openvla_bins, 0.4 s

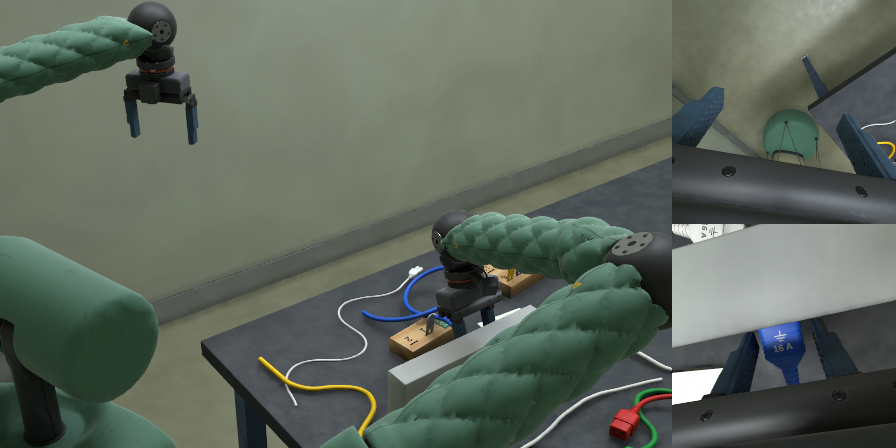R 252 218 1573, 21 96 21, -82 29 -50, 52. L -329 -172 1698, 1 88 48, 96 14 -26, 110. Camera 1013, -1 -87 -48

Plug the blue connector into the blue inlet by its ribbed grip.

126 115 124 128 128 128 133 130 128 128 128 128 128 255
